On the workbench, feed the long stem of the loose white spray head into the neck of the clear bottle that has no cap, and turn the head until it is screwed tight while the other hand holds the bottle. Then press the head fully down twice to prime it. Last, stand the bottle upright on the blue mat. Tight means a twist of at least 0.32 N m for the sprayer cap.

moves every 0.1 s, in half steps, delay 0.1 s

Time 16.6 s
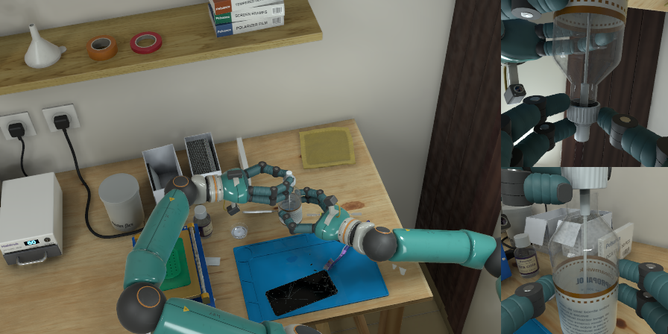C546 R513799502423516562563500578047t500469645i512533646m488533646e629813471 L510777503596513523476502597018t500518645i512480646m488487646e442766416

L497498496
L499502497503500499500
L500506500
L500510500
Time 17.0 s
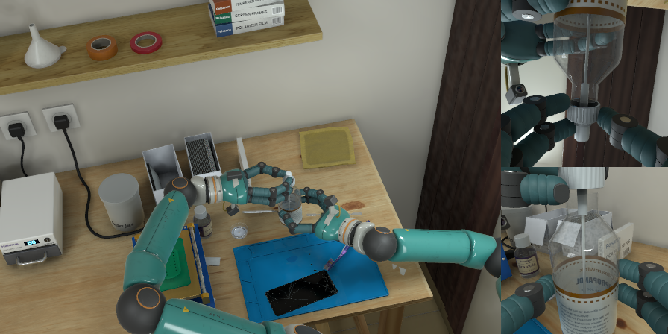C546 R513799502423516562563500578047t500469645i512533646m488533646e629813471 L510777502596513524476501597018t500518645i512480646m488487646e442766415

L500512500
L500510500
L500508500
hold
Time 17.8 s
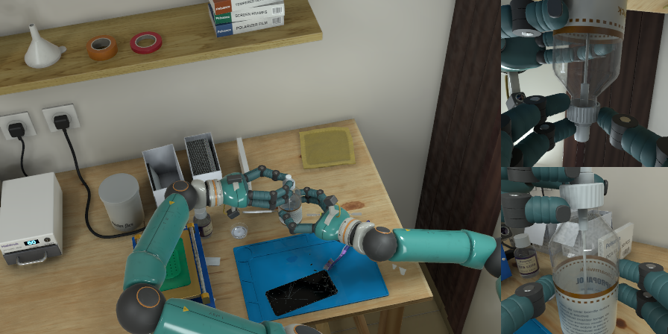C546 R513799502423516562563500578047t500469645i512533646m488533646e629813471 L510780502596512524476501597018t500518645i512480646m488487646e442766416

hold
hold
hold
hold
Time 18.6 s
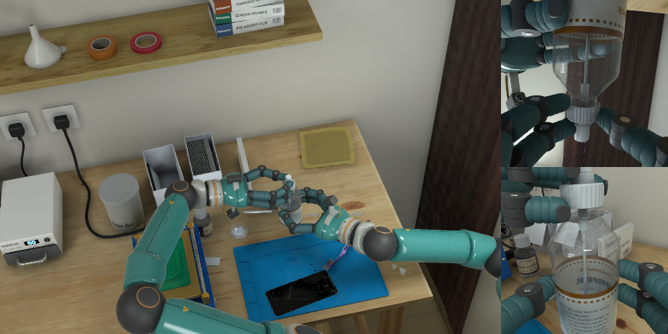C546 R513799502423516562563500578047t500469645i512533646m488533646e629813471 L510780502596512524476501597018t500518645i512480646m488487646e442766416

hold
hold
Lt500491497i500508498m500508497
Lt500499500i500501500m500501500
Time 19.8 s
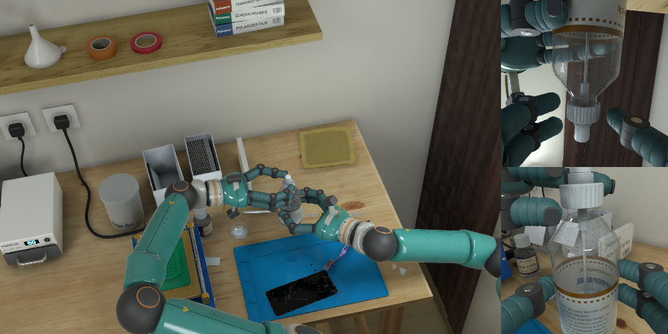C546 R513799502423516562563500578047t500469645i512533646m488533646e629813471 L510780502596512524476501597039t500529645i512472646m488473646e442766416

L500500500497500505500
L500498500496500516500
L502496501495500527500
L502496501492500532500
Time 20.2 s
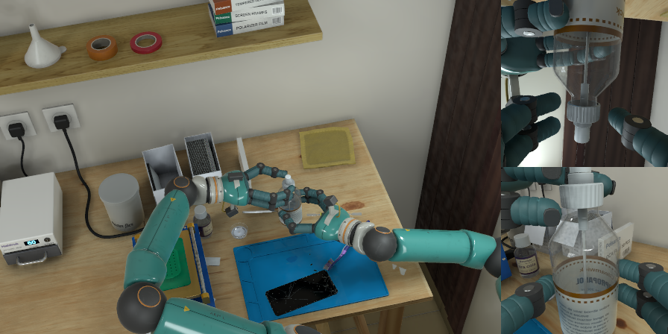C546 R513799502423516562563500578047t500469645i512533646m488533646e629813471 L510780502595521523476501597040t500529645i512472646m488472646e443765416

L502496501491500534500
L502496501491500534500
L502496501491500534500
L502496501490500536500
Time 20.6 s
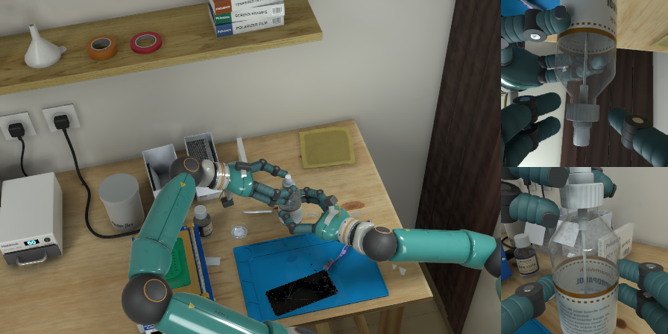C546 R513799502423516562563500578047t500469645i512533646m488533646e629813471 L510780503587545521476501597040t500529645i512472646m488472646e445760417

L504496500492500536500e519480519
L504496500493500535500e516486525
L504496500491500534500e517486527
L504496502491500534500e523480528
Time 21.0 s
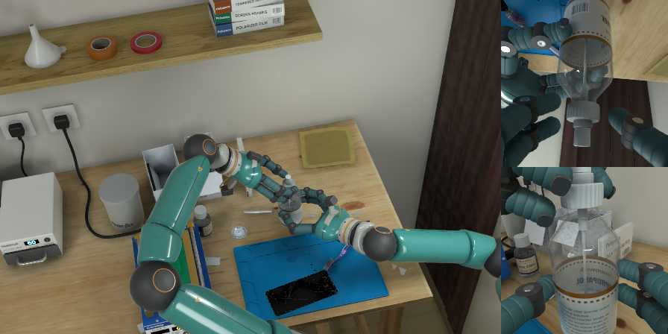C546 R513799502423516562563500578047t500469645i512533646m488533646e629813471 L510780503571568518476500597040t500529645i512472646m488472646e449756421

L504498502493500535500e530474525
L504498500493500535500e537468524
L504496500490500536500e542464523
L504498500490500536500e547464523
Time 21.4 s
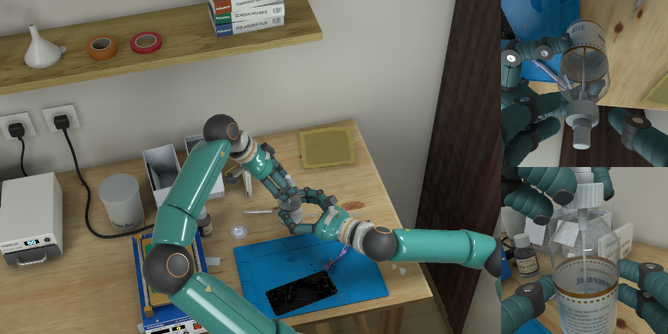C546 R513799502423516562563500578047t500469645i512533646m488533646e629813471 L511780503551585513475500597040t500529645i512472646m488472646e456751427

L504498500493500535500e550466522
L504498500493500535500e550470522
Rt500526492 L506498501491498534500e550474525
L506500501490500536500e545482531
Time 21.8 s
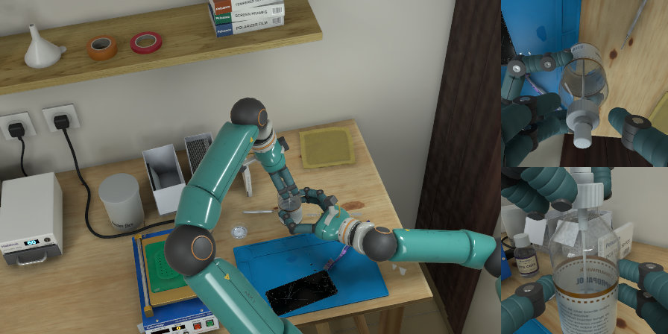C546 R513799502423516562563500578047t500469645i512533646m488533646e629813471 L511779503526596507475499597040t500529645i512472646m488472646e466743432

L504500502491500534500e535496537
L504500502493500530500e522508539
L502500501495500522500e514510533
L502500501499500511500
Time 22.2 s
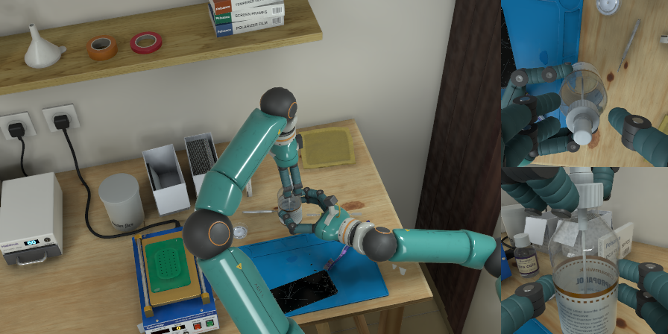C546 R513799502423516562563500578047t500469645i512533646m488533646e629814471 L512780503502600501475499597040t500529645i512472646m488472646e474742439

hold
L500500500500500500500
hold
hold
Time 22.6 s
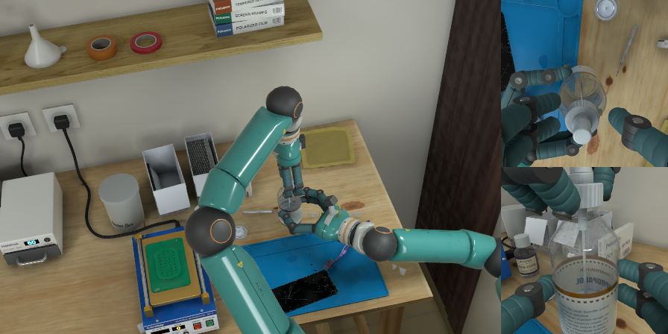C546 R513799502423516562563500578047t500469645i512533646m488533646e629813471 L512780503499600501475499597040t500529645i512472646m488472646e475742441

hold
hold
hold
hold
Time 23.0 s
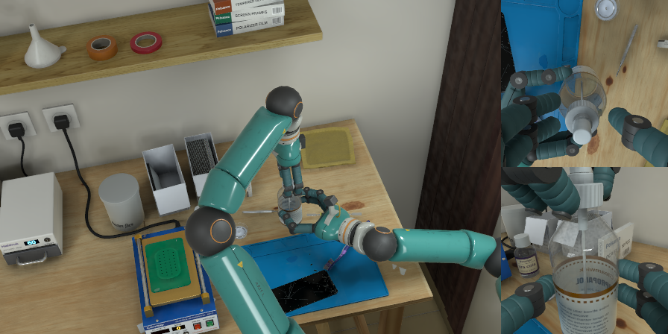C546 R513799502423516562563500578047t500469645i512533646m488533646e629813471 L511780503499600501475499597040t500529645i512472646m488472646e475742441

hold
hold
hold
hold
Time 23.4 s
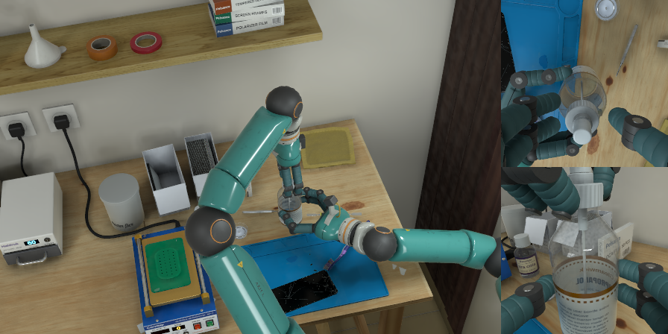C546 R513799502423516562563500578047t500469645i512533646m488533646e629813471 L512780503500600501475499597040t500529645i512472646m488472646e475742441

hold
hold
L503500499t500497500i500503500m500503500
Li500502500m500502500
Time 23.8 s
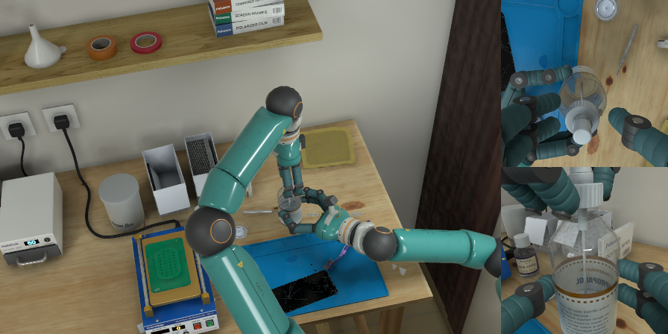C546 R513799502423516562563500578047t500469645i512533646m488533646e629813471 L512780503500600501475499597040t500529645i512472646m488472646e475742441

Lt500488497i500509498m500508498
L502500501t500496500i500504500m500504500
Lt500497501i500504501m500504501
Lt500499501i500502501m500502501
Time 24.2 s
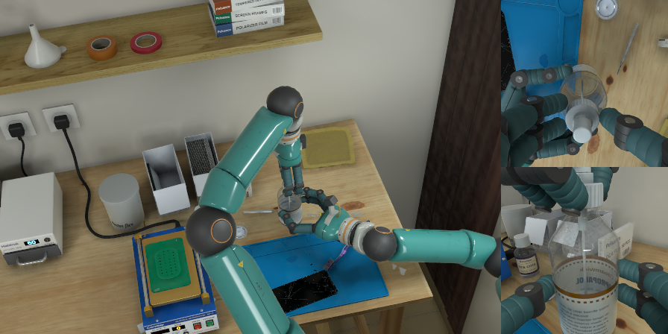C546 R513799502423516562563500578047t500469645i512533646m488533646e629813471 L512780503499600501475499597027t500522644i512478646m488477646e475742441

Lt500497501i500504501m500504501
Lt500496500i500505500m500505500
Lt500496500i500505500m500505500
Lt500499500i500502500m500501500
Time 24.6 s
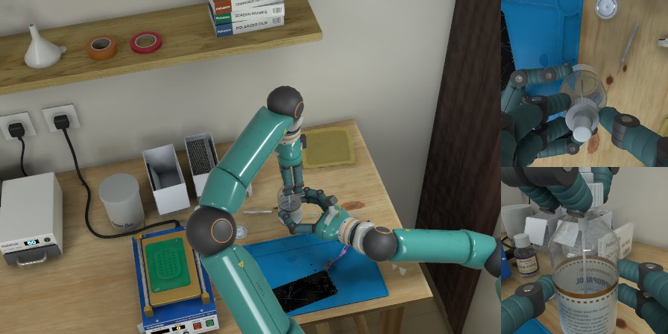C546 R513799502423516562563500578047t500469645i512533646m488533646e629813471 L512780503500600501475499597022t500520646i512481647m488480647e475742441

Lt500489496i500509497m500508497
Lt500479491i500516494m500515494
Lt500473487i500521491m500520492
L500500500500504500500e494506506
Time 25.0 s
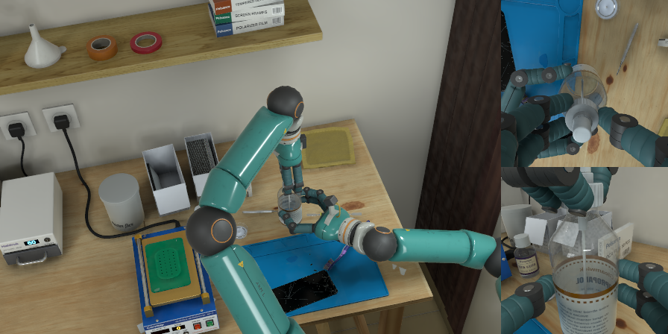C546 R513799502423516562563500578047t500469645i512533646m488533646e629813471 L512780503499600501475499597019t500518645i512483647m488482646e475742441

L500500500500520500500m500521492e488516514
L500500500500542500500
L500500500499568502500
L501498498499590502500e491516513
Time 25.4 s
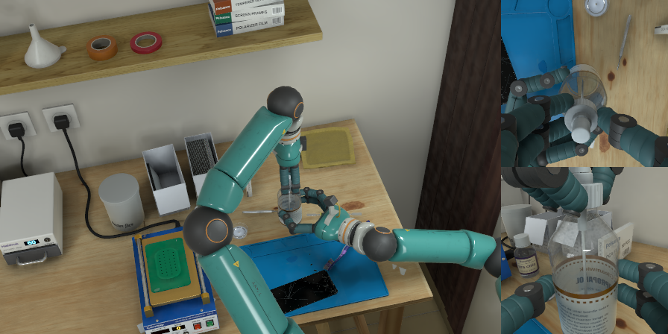C546 R513799502423516562563500578047t500469645i512533646m488533646e629813471 L512780503499600501497499600018t500517645i512483646m488482646e474745443

L501500498500598500500
L500500500500600500500
L501500498500600500500
L501500498500600500500
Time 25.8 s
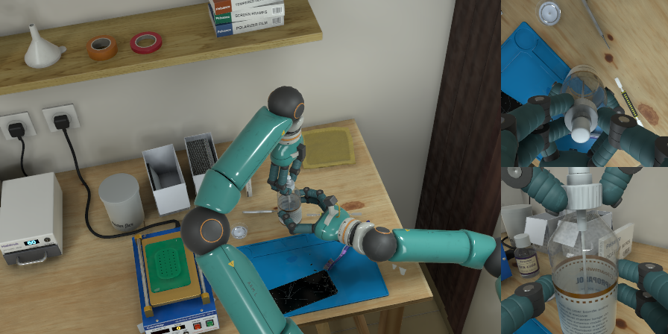C546 R513799502423516562563499578047t500468645i512533646m488532646e629813471 L512780503499600501564500577018t500517645i512483646m488482646e472748445

L500500500499600502500
L501500498499600502500
L501500498500600500500
L499500497500600500500
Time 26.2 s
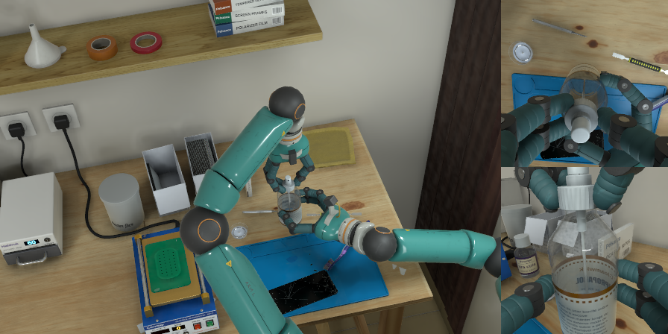C546 R513799502423516562563499578047t500468645i512533646m488532646e629813471 L513780503499600501599501513018t500517645i512483646m488482646e471749447

L498500499499600502500
L499500497499600502500
L498500499498600499500
L498500499498600499500
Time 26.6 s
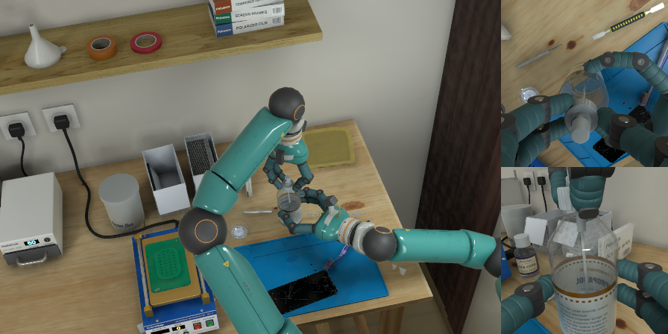C546 R513799502423516562563499578047t500468645i512532646m488532646e629813471 L512780502499600501582501443018t500517645i512483646m488482647e470751448

L498500499500598500500
L498500499500600500500e495512509
L498500499500600500500
L500500500500596500500
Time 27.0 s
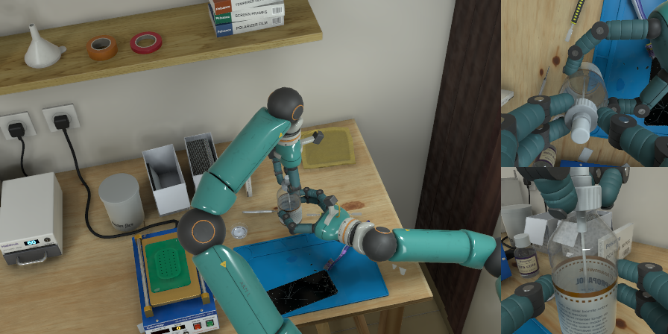C546 R513799502423516562563499578047t500468645i512532646m488532646e629813471 L512780502500600501522501402018t500517645i512483646m488482647e469753450

L500500500499580502500
L500500500500558500500t500481492i500515494m500516494
R500500500 L500500500500532500500t500493498i500505499m500506499
Lt500501500i500499500m500499500
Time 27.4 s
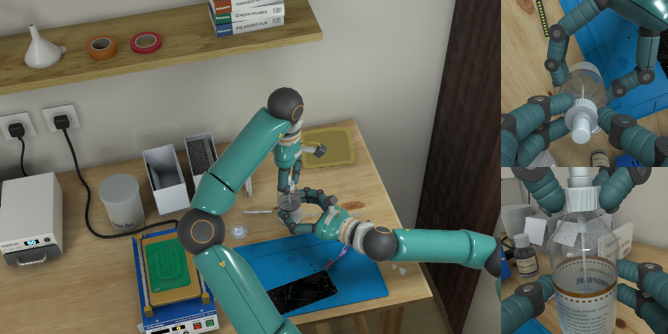C546 R513799502423516562563500578047t500468645i512532646m488532646e629813471 L512780502500600501470501405018t500518645i512483646m488482647e469754450

L500498500t500502500i500498500m500498500
Lt500503499i500497499m500497499
Lt500503500i500496500m500496500
L500500500t500507500i500493500m500493500
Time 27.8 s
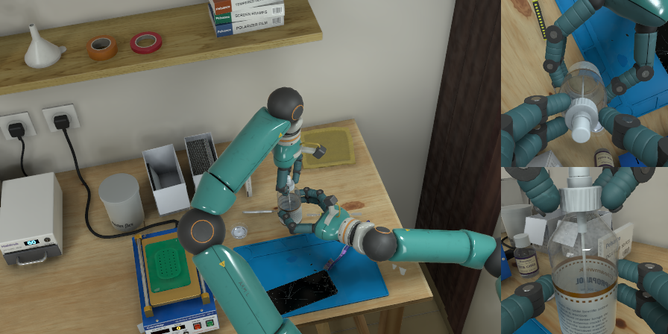C546 R513799502423516562563500578047t500468645i512532646m488532646e629813471 L512780502499600501468500405024t500521645i512480646m488479647e469754450

Lm500495500
Li500496500m500497500
hold
L500500500500496500500
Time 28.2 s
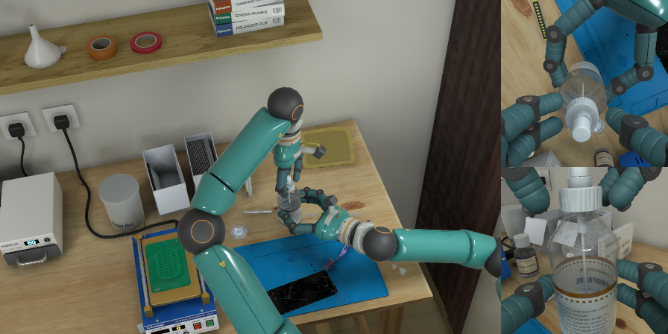C546 R513799502423516562563500578047t500468645i512532646m488532646e629813471 L512780502499600501469500405036t500527645i512474647m488474647e469754450

L500500500500478500500
L500500500500456500500
L500500500502428501500
L503500499502408501500e501498498
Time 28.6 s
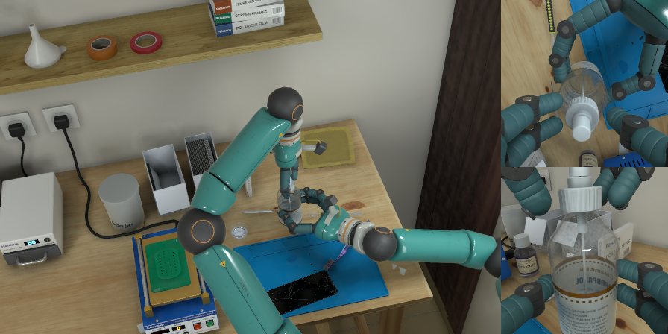C546 R513799502423516562563500578047t500468645i512532646m488532646e629813471 L512780502499600501492501400036t500527645i512474647m488474647e469754450

L503500499500398500500
L502500501501396498500
L502500501501396498500
L500500500500396500500
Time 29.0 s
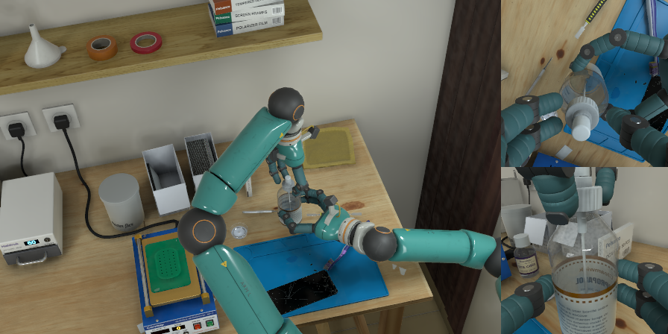C546 R513799502423516562563500578047t500468645i512532646m488532646e629813471 L512780502499600501562501422036t500527645i512474647m488474647e469753449

L499500502500396500500
L501500503500396500500
L502500501500396500500e505494496
L502500501500396500500
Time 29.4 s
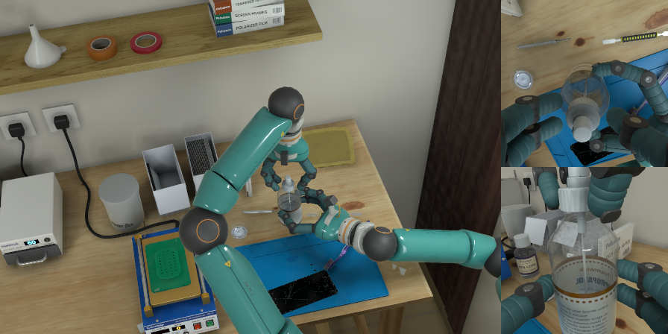C546 R513799502423516562563500578047t500468645i512532646m488532646e629813471 L513780503499600500599501488036t500527645i512474647m488474647e471750447

L499500502500396500500
L499498502502396501500
L500498500502396501500
L500500500501396498500
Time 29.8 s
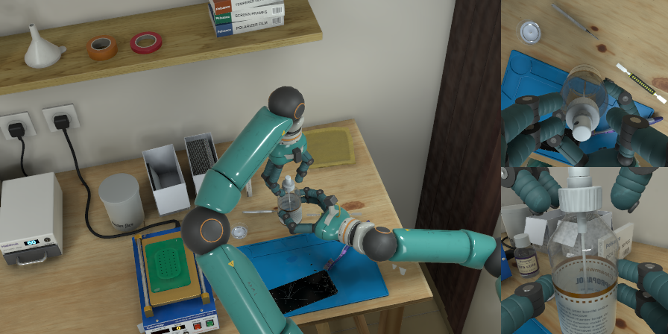C546 R513799502423516562563500578047t500468645i512532646m488532646e629813471 L512780503499600501579500561036t500527645i512474647m488474647e472748446

L497502501501396498500
L497500501500396500500e504490493
L500498500500396500500
L500500500500402500500
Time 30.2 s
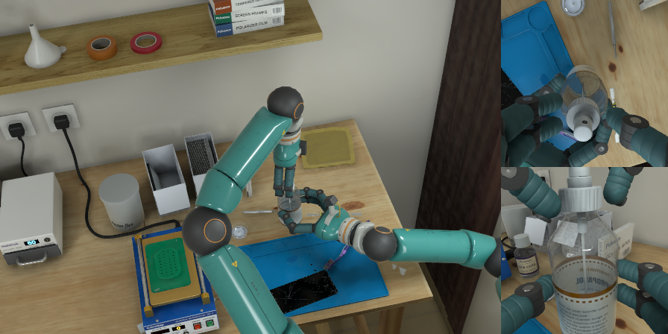C546 R513799502423516562563500578047t500468645i512532646m488532646e629813471 L512780503499600501514499599036t500527645i512474647m488474647e473745444

L500500500500438500500
L500500500
hold
L500500500500500500500
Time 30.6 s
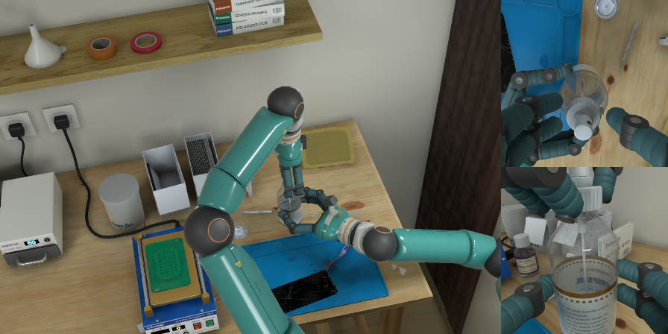C546 R513799502423516562563500578047t500468645i512532646m488532646e629813471 L512780503499600501477499597036t500527645i512474647m488474647e474743442

hold
hold
hold
L498500499500480500500e494508506
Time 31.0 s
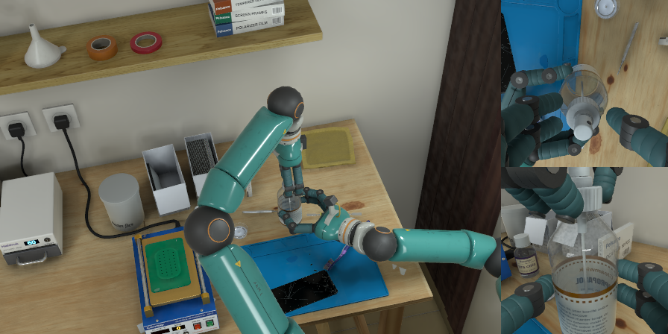C546 R513799502423516562563500578047t500468645i512532646m488532646e629813471 L512780503499600501477499597036t500527645i512474647m488474647e474743442

L498500499500460500500t500496500i500504500m500505500
L499502502500470500500i500505500
L502500501500490500500t500496500i500505500m500505500
L500500500t500496500i500505500m500505500
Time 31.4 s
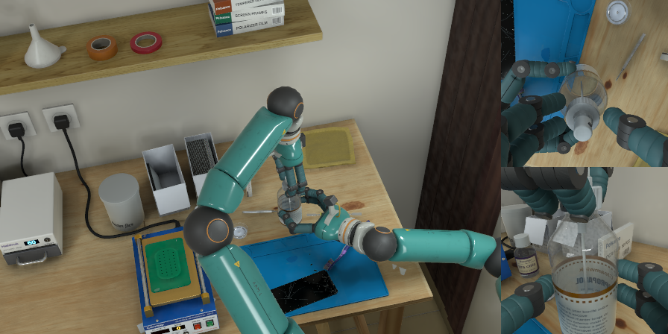C546 R513799502423516562563500578047t500468645i512532646m488532646e629813471 L512780503499600501459499591030t500524645i512477647m488477647e474744443

Lt500496500i500505500m500505500
Lt500496500i500505500m500505500
Lt500496500i500505500m500506500
Lt500496499i500503499m500504499
